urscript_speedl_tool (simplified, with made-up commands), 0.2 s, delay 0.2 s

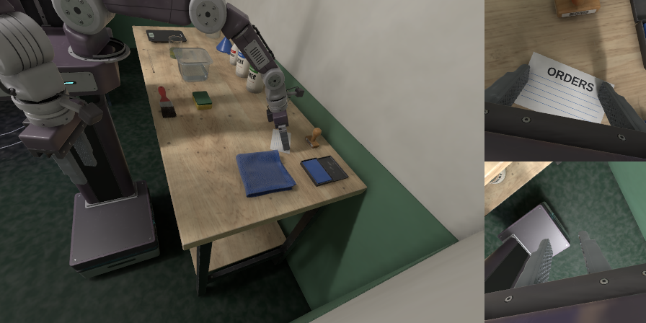R -285 420 317, 0 100 0, 2 0 -100, 40. L 253 555 665, 42 91 -1, -2 0 -100, 99. Camera 574, 11 73 67, 99 -15 0

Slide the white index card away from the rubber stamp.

right: speedl(in_tool([0.000, 0.000, 0.000, 0.00, 0.00, 0.00]), a=5)
right: rq_move(163)
left: speedl(in_tool([-0.002, -0.004, 0.002, 0.19, 0.01, -0.42]), a=5)
left: rq_move(24)
